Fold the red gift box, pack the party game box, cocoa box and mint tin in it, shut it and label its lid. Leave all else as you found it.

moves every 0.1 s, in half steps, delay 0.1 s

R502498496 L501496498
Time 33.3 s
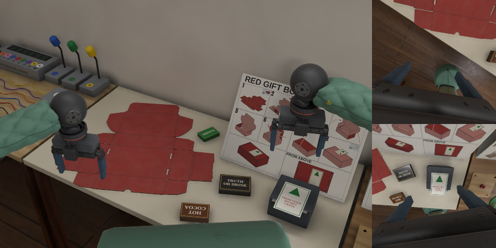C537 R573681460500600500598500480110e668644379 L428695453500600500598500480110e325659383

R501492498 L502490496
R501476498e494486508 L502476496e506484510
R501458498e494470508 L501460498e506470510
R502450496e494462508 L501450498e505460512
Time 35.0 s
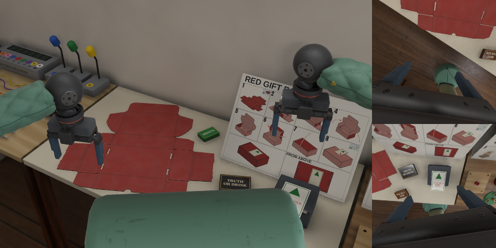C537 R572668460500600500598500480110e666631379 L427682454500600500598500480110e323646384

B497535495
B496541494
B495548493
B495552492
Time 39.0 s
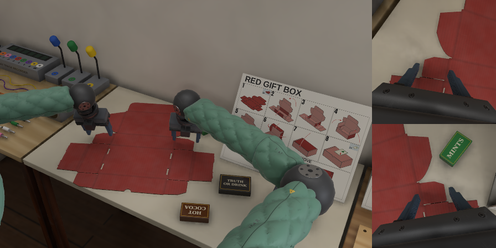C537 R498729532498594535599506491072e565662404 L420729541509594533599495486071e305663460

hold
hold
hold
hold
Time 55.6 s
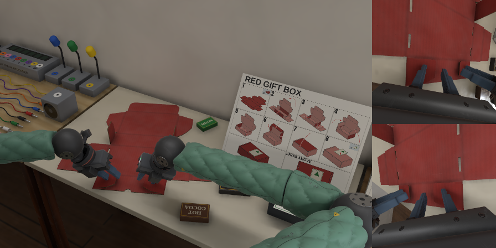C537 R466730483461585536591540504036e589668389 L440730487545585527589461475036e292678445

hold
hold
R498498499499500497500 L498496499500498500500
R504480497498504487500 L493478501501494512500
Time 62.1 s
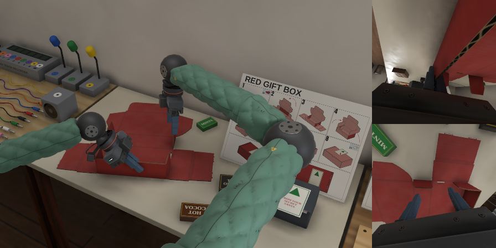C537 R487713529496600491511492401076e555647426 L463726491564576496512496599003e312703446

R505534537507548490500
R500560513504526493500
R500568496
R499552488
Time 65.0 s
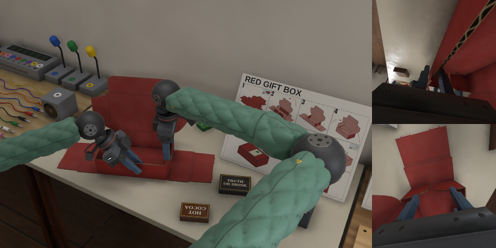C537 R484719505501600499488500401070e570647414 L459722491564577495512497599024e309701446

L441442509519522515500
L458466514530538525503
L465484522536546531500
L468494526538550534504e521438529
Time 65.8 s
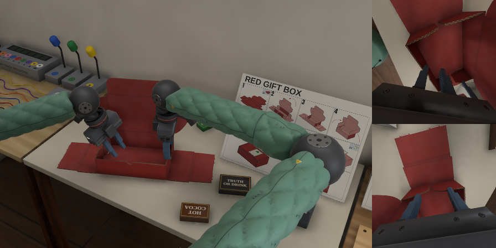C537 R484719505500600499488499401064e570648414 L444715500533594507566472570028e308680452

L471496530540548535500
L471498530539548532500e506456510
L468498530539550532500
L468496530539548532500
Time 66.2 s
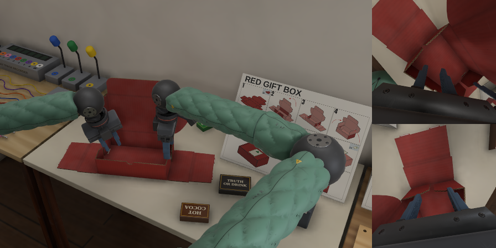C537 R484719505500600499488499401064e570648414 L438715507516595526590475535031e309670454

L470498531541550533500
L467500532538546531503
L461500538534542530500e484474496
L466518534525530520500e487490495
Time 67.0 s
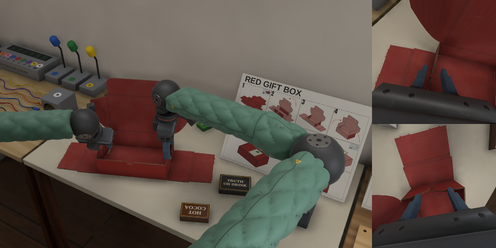C537 R484719505500600499488499401064e570648414 L429726518507584554599500486029e304665453

hold
L499502497
hold
L499498497500500500491
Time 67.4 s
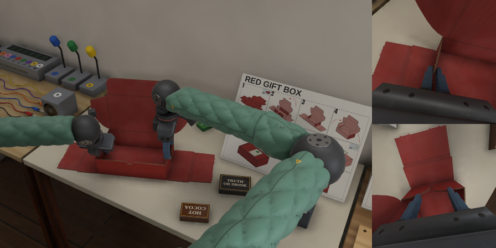C537 R484719505500600499488499401064e570648414 L428729517507584554599501486009e304667453

hold
hold
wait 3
R511468497511488501495
R523436494523476503487
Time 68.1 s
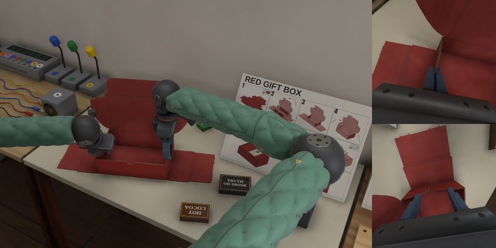C537 R485718505500600501491501400064e571647413 L429729518507584554599500486003e304667453

R543426491537464506500
R555446486544456507493
R562462486547452509500e579510404
R562466486547452509492 L498498499499500497500
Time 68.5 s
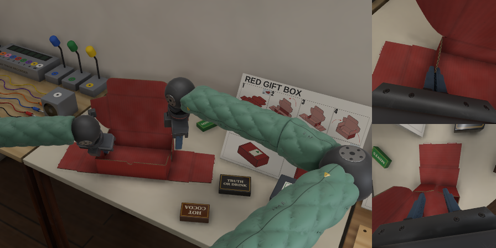C537 R495706503491596528518529406044e586645395 L429729517507584554599501486003e304667453

R563468488550452509500 L496498500499500488500
R558470488548452508492 L493496501498498478500
R562472490548452508500 L491496500496500473500
R565474494547452509492 L491496500497500471500
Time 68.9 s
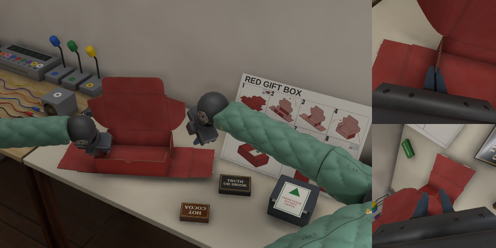C537 R507701501475583550542556429028e597649377 L428729518515583553599491487003e301669451

R560480498543456509500 L491498500498500474500
R557486503541458508492 L494500499497500476500e475522482
R544494507539462507500 L494500499498500478500
R532504513536464505500 L494500499498500478500
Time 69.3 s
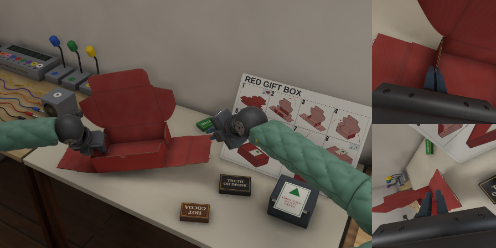C537 R520698501451561562555577468012e606655355 L427729518530581551595472487003e292674446

R520512513534466505500 L494500499499500481500
R510522510525476504500 L496498500499500486500
R503536504
R471542503504496500500e488520530 L498498499
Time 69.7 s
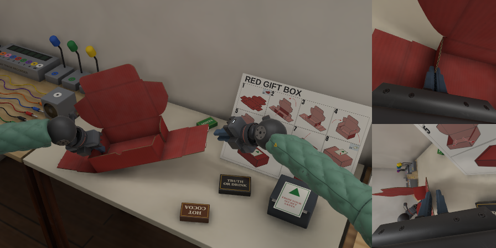C537 R524702503439549562557582491012e607661353 L426729518537578550592464488003e288677443

R431538506e483512550
R411500509501500494500e480490562
R421446508498502487510
R436416505498500483500 L499496497500500500500
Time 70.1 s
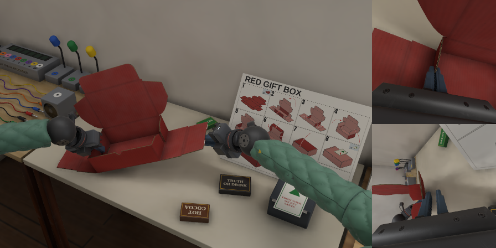C537 R510704505440551562560580492017e604660361 L426729518538578550592463488003e288677443

R439424504500500484517 L502496496502500505500
R444466504499500486500 L502498496502500513500e527488517
R455502503498500487510 L504500497503500520500
R467532503498500490500 L505498498503500524500
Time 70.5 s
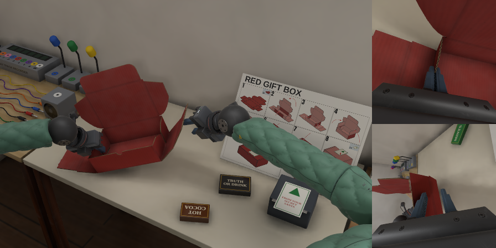C537 R499696507446558561568573491044e601653369 L426729518533580551594470487003e290675445

R475548500499500493500 L506498497504500527500
R472554501501500503500 L505496498504500527500
R463558501501500514500 L506496497503500524500
R456560501502500522500 L504496497503500524500
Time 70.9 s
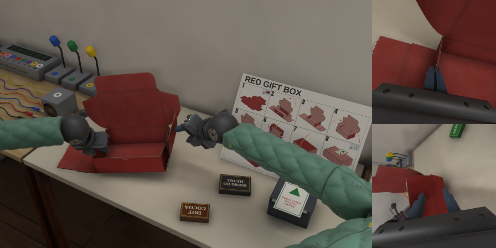C537 R493707508445557561566574491044e599658373 L428729518516583553598489487003e299671450

R455554503504500522503 L504498497502500522500e542482523
R453544502500500504500 L504498497501500514500
R456526501496500473500
R463512501494500452500
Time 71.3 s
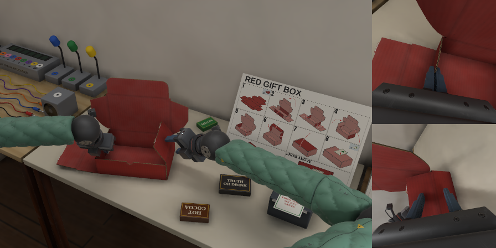C537 R486716509441553561561578491047e597663377 L429729518508584554599500486003e303667453

R472508501493500444500e460470571 L496496498
R484508500493500444500e458464570
R491508500493500444500e456460569
R493508501492500443500
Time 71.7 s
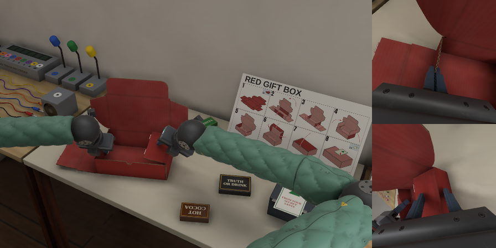C537 R482719509465573559585551488047e591658388 L428729518508584554599500486003e304667453

R495508502492500443500
R496510500493500442500
R497512501494500443495
R502530501500502457500
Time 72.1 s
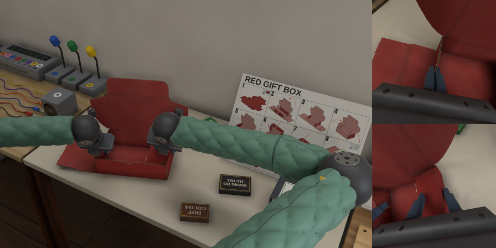C537 R481721510499584554599510487047e579648404 L429729518508584554599500486003e304667453

R506556501509502475500
R514560499511502492500
R524536497505500498477
R524504497
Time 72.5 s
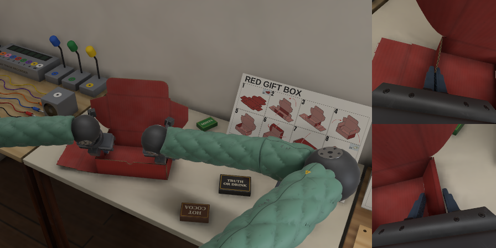C537 R482731510508581558599500486034e577652407 L429729518507584554599500487003e304667453

R514496496501500498490
R508494498499502497490e494494508
R505490498499502497490e490492510
R503490499500500496490e490500510
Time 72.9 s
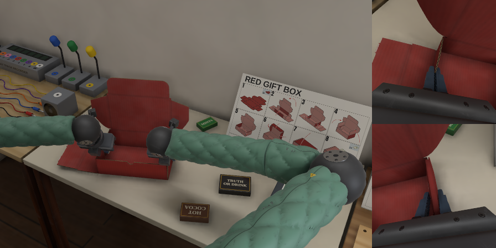C537 R485730510507581558599502486018e579651405 L429729517507584554599500487003e304668453

R503492499500500496491e489500512
R501498498499500497492e490506510
R499496497499500497494e489502512
R498494499499500497495e489502512 L499496497502500501500
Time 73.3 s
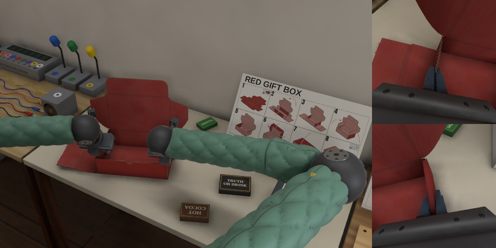C537 R485730510508581558599500487009e579651405 L429729518507584554599500487003e304667453

R496496498500500500495
R496494498500502500497
R499500497499504497500
R499510497498506495500
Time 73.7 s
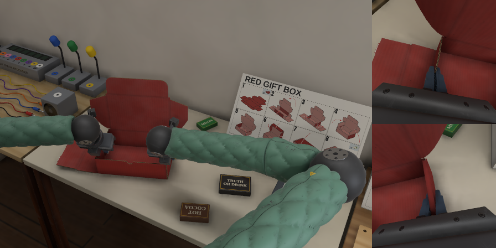C537 R485730510509581558599499486009e578651405 L428729517507584554599500487003e304667453

R501524498499506493500
R501538498498504495507
R501546498
R500536500500504496510
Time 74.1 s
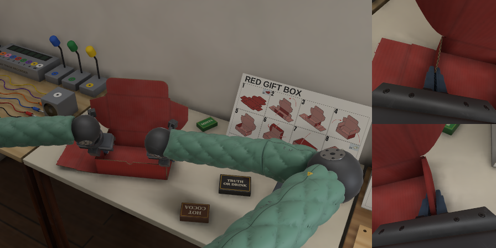C537 R485732509510582557599498486011e578652406 L428729517507584554599500487003e304667453

R502532501505504496505
L500498500
hold
hold
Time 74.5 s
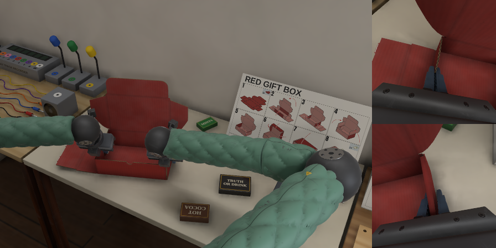C537 R485733509510583555599498485016e577652407 L428729517507584554599500487002e304668453

R500528504509504496500
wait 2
R500508504512500499500
R497490505512498504484 L500496500500500500519
R500488504
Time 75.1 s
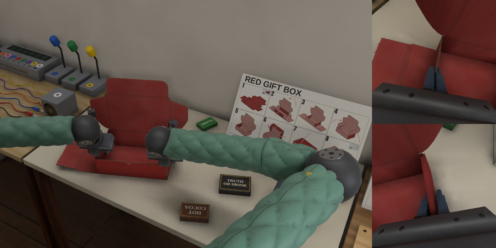C537 R485732509508583555599499486010e578652406 L428729518507584554599500487003e304668453

hold
hold
L498486495
L496444495
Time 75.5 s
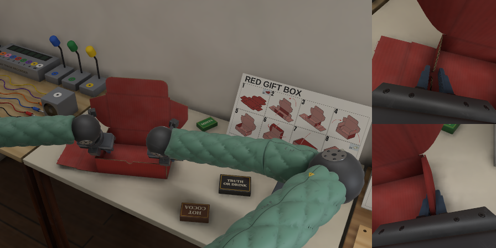C537 R485732510508582557599500486009e578652405 L428729518507584554599500487021e304667453

R499498497502500501500 L488398496501500494500e488460498
R501498498503500511500 L464386495497500471497e432468470
R499498497506502519500 L433404494492502451500
R483498489506510523500 L400430510488512442496
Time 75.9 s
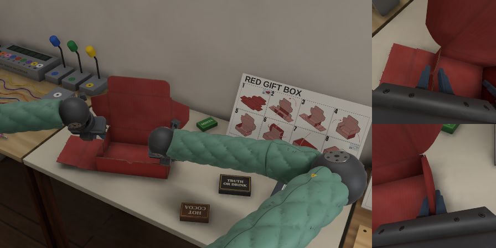C537 R486732509503581559599507485009e580653403 L422709517522583552598483487018e290661447

R465498481506520523500 L382446530488524442496
R459498478507526522500 L378462550487528443500
R460498477506526519500 L386468564487526448500
R462498477508524520500 L396472571485524451500
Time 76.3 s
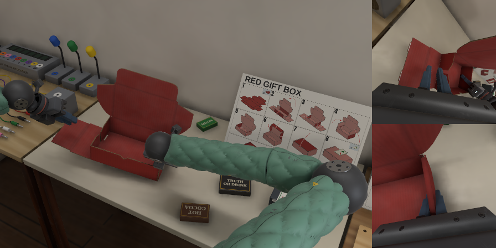C537 R479731506501579562593522470009e580659403 L399700526559572537581446475014e266667429

R474498484508516523500 L413488569483516448500
R491498491508506523500 L431506565479508441500e506582485
R503498495507500517500 L459528542485502456497e516574495
R504498497 L491540513e519550503
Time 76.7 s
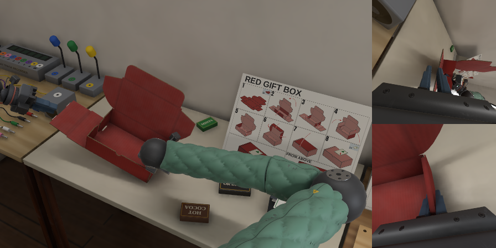C537 R475731504496576565587535465009e581663401 L385700538582552524557421478014e263676424

L534544487e523532512
L571536470e531522523
L581490466502500505500e530494532
L567438472504500514510e526462537
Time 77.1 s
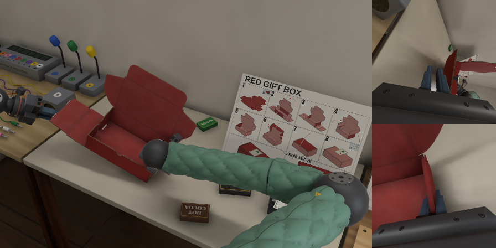C537 R475732504494575566586537466009e582663400 L393708536584549524554418478011e265683424

R501496498499500497500 L558418477505500516500e525446538
R499496497499500493500 L556436476506500514520e529454538
R498498499496500486500 L550476479505500512500
R497498501494500481500 L541508483503500511510
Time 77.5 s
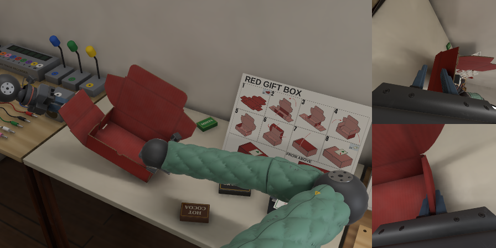C537 R475732504497576564587533465009e581663401 L406695530578557526562426475034e269672431

R497498501492500477500e464480542 L529536488502500508500
R496498500491500475500 L521548491502500505500
R496498500491498475500 L524558488498500495500
R496498500493498476500 L534558484495500484500
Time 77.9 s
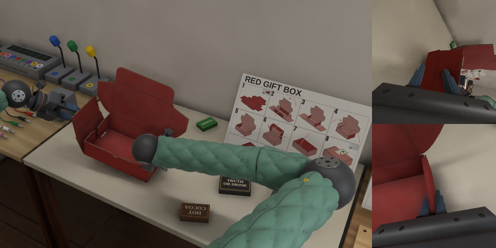C537 R474732504510580559592515463009e575658409 L411704528577558527564427475044e272675432

R496498500494500477500 L539560482492500480500
R496498500495500479500 L541554483492500482503e527556505
R498498499498500487500 L543540482501500503503
L541522483512500529503
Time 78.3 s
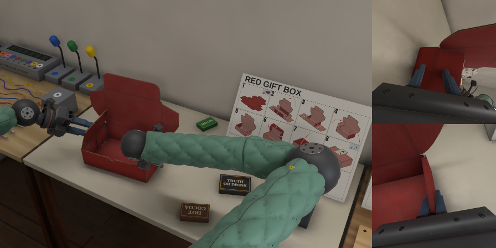C537 R474732504522581554593500463009e569655415 L419716526582552524557421478047e275683433

R501498498503500499500 L534508484518500546500
L523508487520500552500
L513510493519500553500
L509510496519500553500
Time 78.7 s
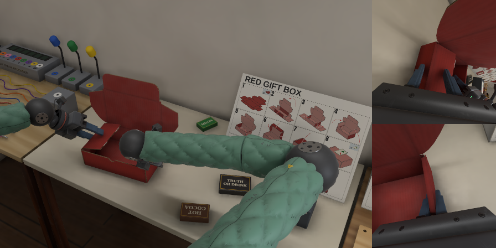C537 R474732504522581554593500462009e569655415 L423718524565569532576443470047e279673438

L508510498519500553500e558454545
L506510497521500554500e562454545
L505510498520500552500e569460544
L503516499520500552495e567464540
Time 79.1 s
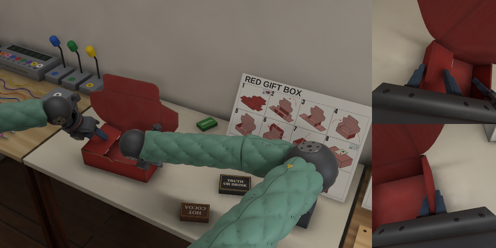C537 R474732504522582553593500462009e568654415 L424721523533583544591483463047e291661447

L501534503520500535500
L495560504518500512500
L486556506512500499500
L476534507505498498477
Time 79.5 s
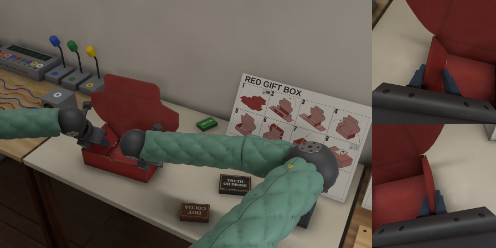C537 R474732504522582553593500462009e568655415 L424730524522581554593500462042e295663449

L477502508503498499500
R501496498 L486496504500500500490
L492494502501498503490
L495492502501498503490
